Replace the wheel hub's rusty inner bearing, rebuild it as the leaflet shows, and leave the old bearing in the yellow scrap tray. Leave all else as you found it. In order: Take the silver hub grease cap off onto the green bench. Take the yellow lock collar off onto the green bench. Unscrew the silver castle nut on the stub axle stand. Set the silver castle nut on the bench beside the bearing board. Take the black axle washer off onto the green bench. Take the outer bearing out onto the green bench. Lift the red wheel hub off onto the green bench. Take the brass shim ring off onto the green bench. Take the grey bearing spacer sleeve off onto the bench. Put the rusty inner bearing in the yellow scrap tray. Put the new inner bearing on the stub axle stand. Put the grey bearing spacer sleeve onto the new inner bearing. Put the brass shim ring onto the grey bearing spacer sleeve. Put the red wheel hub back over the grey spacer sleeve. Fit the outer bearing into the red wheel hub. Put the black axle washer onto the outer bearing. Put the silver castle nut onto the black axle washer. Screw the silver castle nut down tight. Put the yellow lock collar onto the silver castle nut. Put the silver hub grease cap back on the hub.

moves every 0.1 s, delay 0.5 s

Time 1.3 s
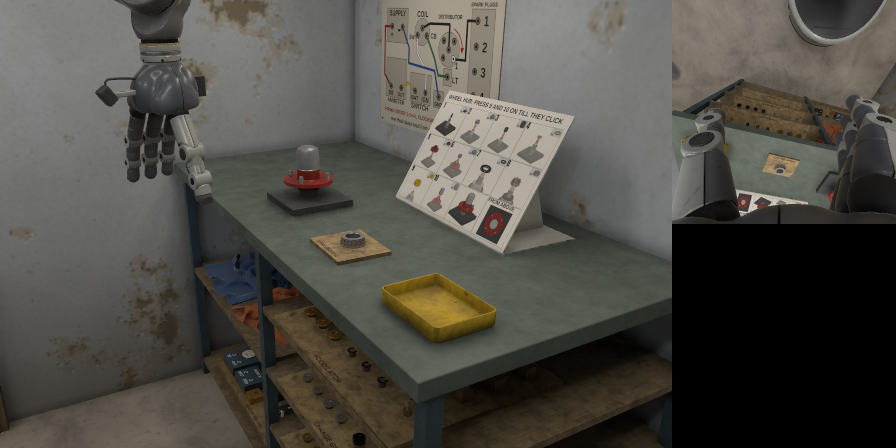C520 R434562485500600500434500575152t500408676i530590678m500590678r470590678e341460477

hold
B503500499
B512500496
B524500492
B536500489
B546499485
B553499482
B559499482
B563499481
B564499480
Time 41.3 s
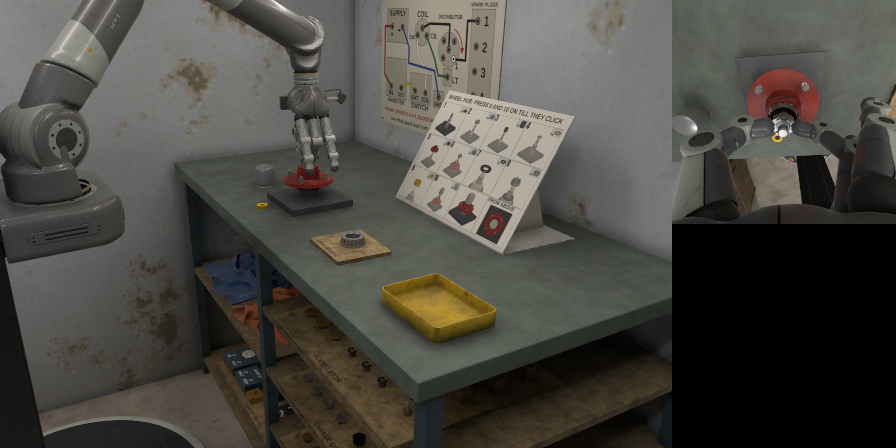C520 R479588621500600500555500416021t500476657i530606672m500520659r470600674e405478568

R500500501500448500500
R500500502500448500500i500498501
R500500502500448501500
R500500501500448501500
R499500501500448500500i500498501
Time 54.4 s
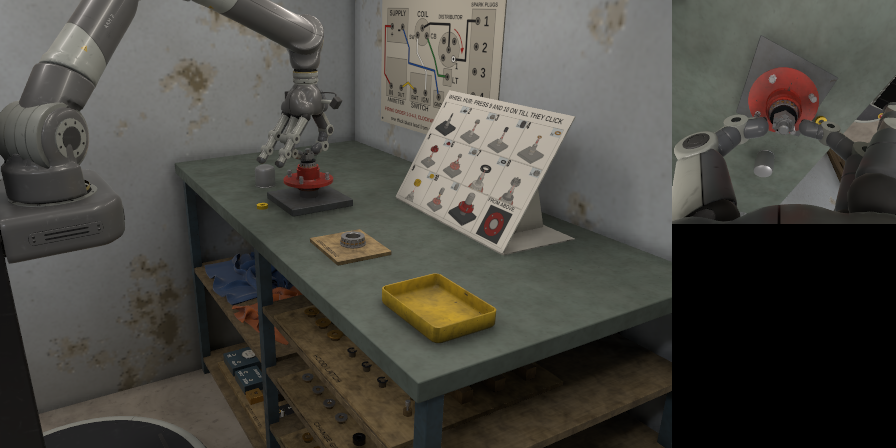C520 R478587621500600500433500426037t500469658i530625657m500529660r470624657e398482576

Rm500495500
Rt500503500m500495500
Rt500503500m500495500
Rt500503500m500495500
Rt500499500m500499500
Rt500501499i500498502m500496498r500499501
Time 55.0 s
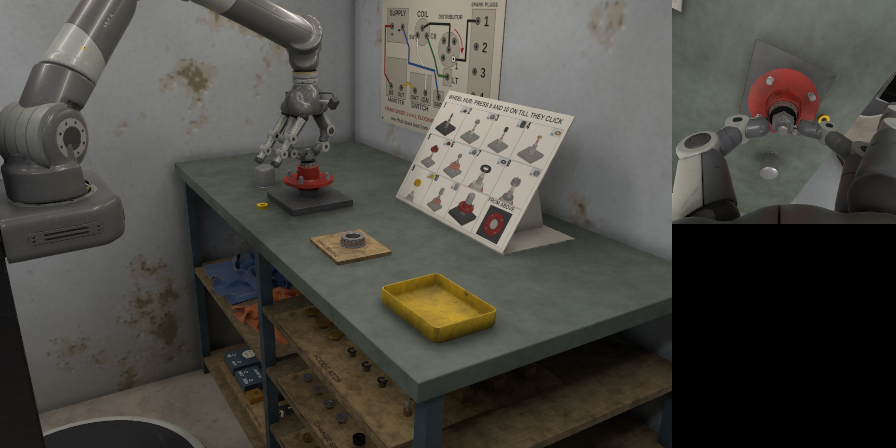C520 R478587621500600500431500428032t500471658i530625657m500526660r470624657e397482577

Rt500504497i500494505m500491495r500495504
Rt500508496i500493506m500487493r500491507
R500500500500497500500i500492506r500492506
R501500500500478500500t500508497i500492506m500487495r500492506
R501499500500458500500i500492506r500492505
R501499500500449500500i500492505r500492505
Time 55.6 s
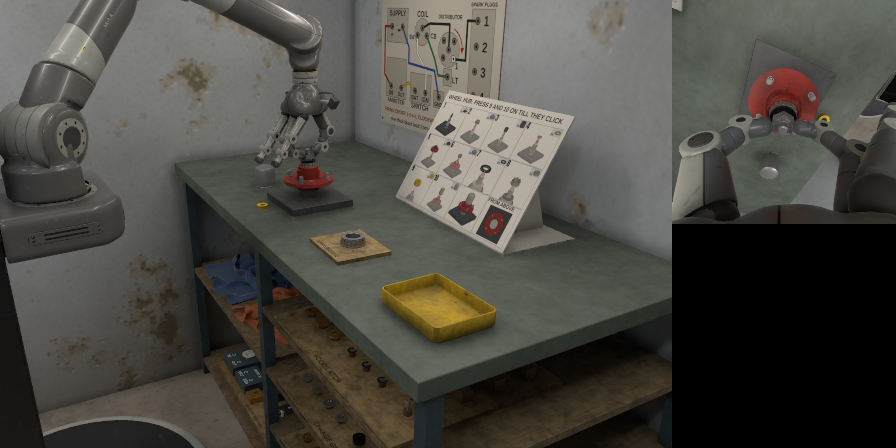C520 R478587621500600500431500428024t500474658i530625657m500521660r470624657e397482577

R501500500500447500500i500492505m500487494r500492505
R501500500500448501500i500492505r500492505
R501500500500448501500i500492505r500492505
R501500501500447500500i500493504r500492504
R501500501500448500500
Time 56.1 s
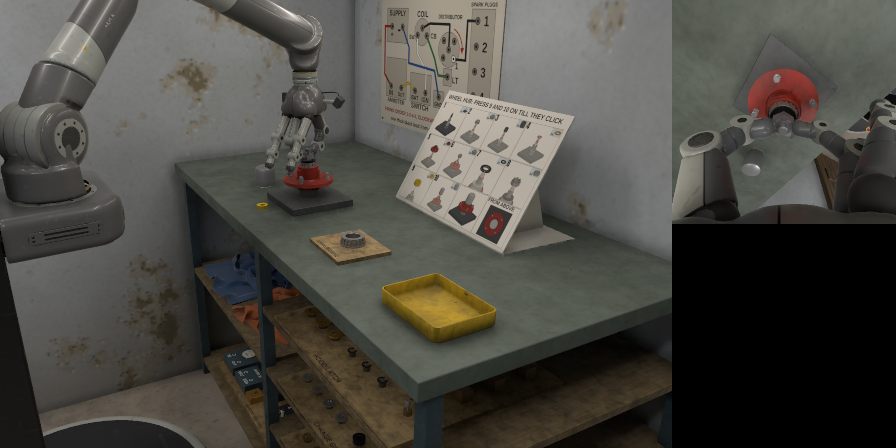C520 R478587621501600500467500405021t500475657i530612667m500519660r470610668e401480573

R501500501500448500500
R501500501500448500500i500498501r500497501
R500500501500447501500
R500500502500448501500
R500500502500448500500
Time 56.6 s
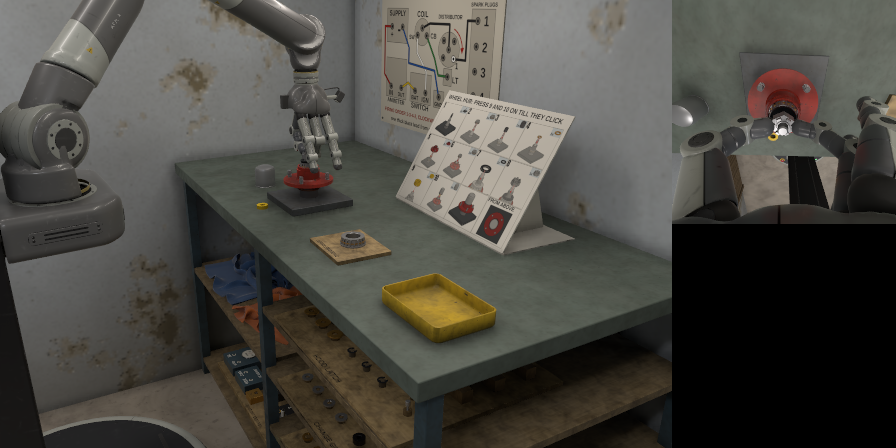C520 R479587621501600500563500422020t500476657i530600674m500519660r470599675e407478567

R500500501500448500500
R500500501500448501500
R500500502500448501500
R499500501500448500500
R499501501500448500500
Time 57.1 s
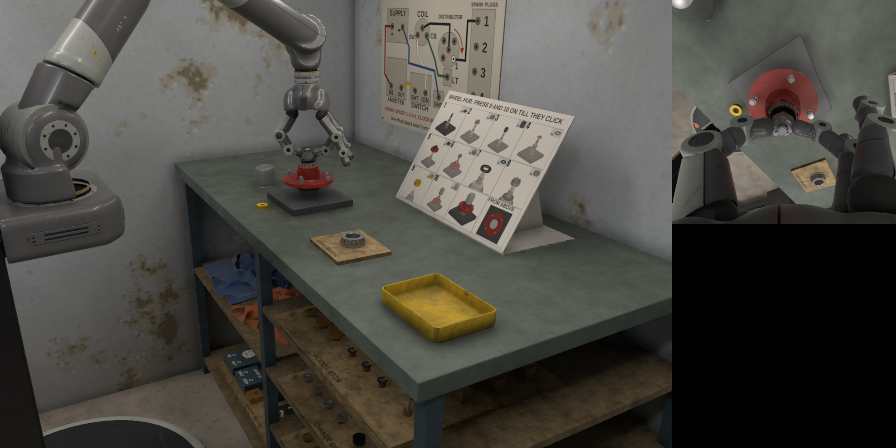C520 R479587621500600500599500511020t500475657i530598675m500519660r470595676e412477561

R499501501499448500500
R499500501499448500500
R499500500500448500500
R499501500500448501500
R499501500499448501500
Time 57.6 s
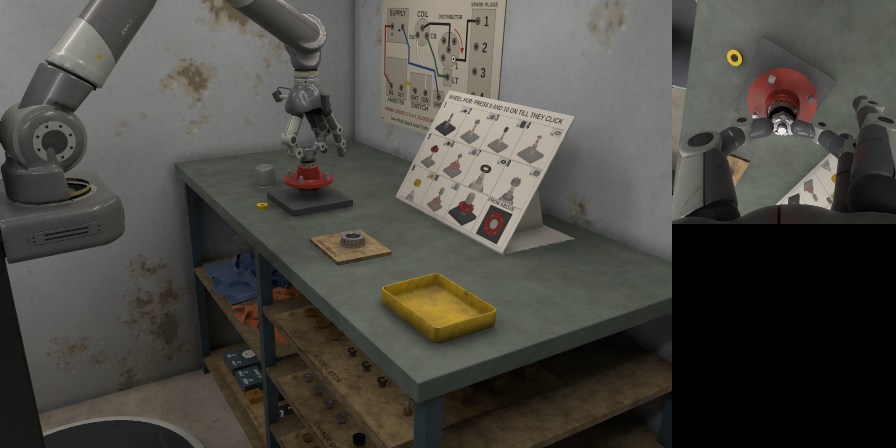C520 R479587622500600501552499585020t500475657i530598675m500519660r470595676e416477557

R499501500499447500500
R499500500500447500500
R500501499500452500500
R500501500500470500500
hold
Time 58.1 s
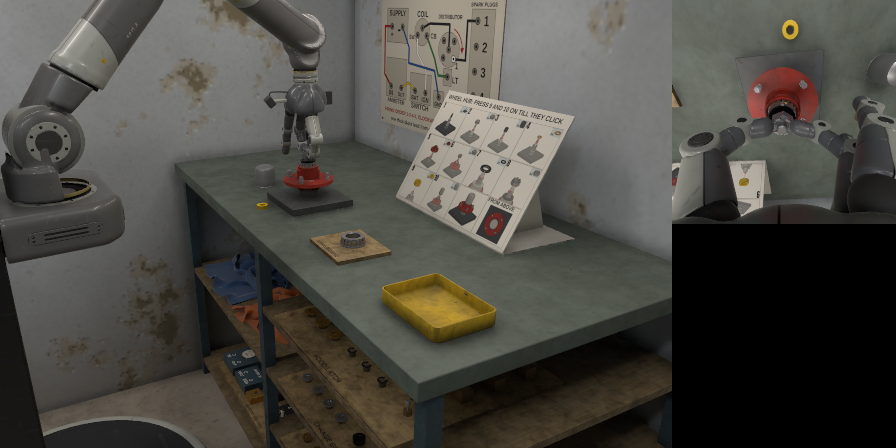C520 R478587622500600501456500590020t500475658i530598675m500519660r470595676e421478552

hold
hold
R500501500500502500500t500504498m500494497
R500501500500503500500t500499500m500499500
R500501500500505500500t500498500m500501500
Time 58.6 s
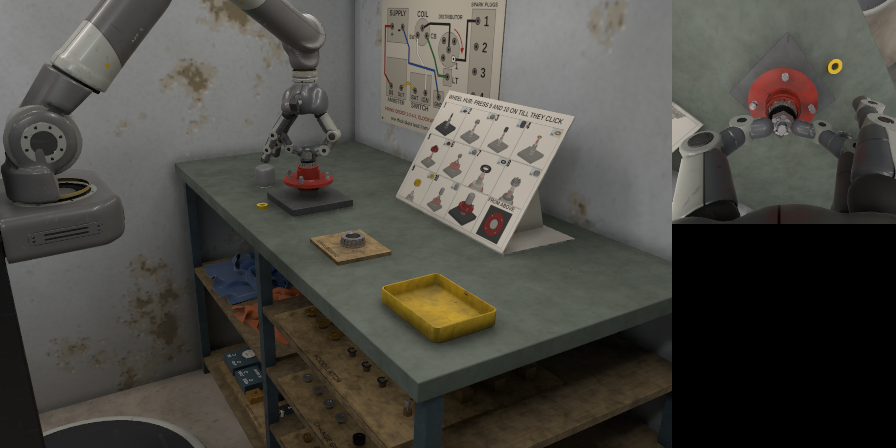C520 R478587622500600500403500523020t500475657i530598675m500519660r470595676e425479548

R500500500500511500500t500497500m500502500
R500500500499527500500t500496500m500504500
R500500501499543500500t500493501i500508496m500509500r500509496
R501501501500550500500t500496500i500516491r500519490
R501500500500551500500t500498500i500515490m500505500r500520488
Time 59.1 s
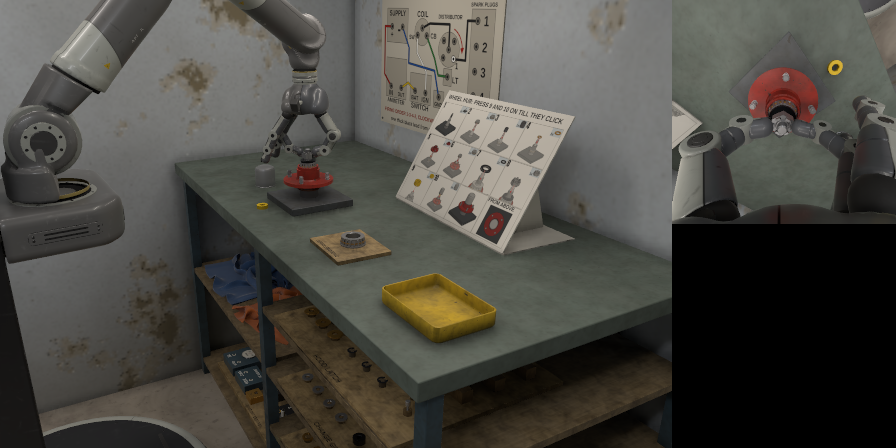C520 R478587622500600501403500526022t500474658i530598675m500520660r470595676e425479548

R501500500500552500500i500511492r500516489
R500500500500552500500i500506495r500512491
R500500500500551500500t500501500i500507494r500509493
R501499499500551500500i500514488
R501499500500551499500r500502498
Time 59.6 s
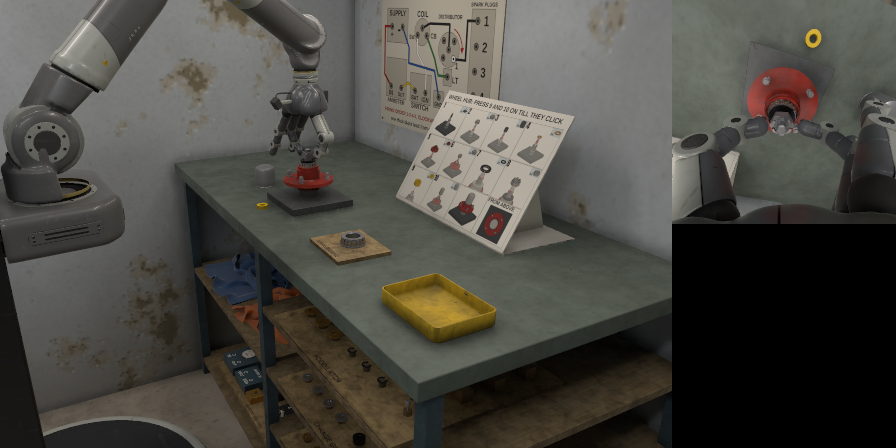C520 R478587622500600500441500581037t500468658i530610669m500528660r470608670e422478551

R501500500500551499500
R500500499500551500500i500508493
R500500499500551500500i500505496r500503497
R500500500500551500500
R500500500500551500500i500500499
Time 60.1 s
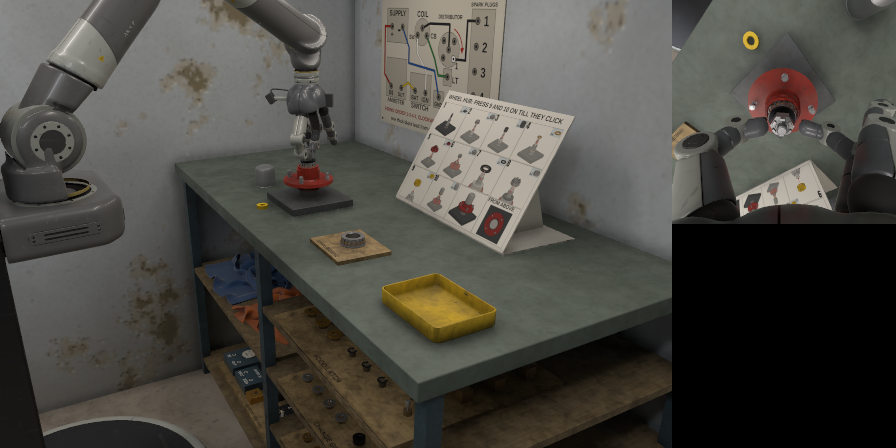C520 R479587622500600500545500589037t500469657i530619662m500529660r470624658e417477557

R500500499500551499500
R500500499500552499500
R500500499500551500500i500501500
R500500499500551500500
R500500499500551499500
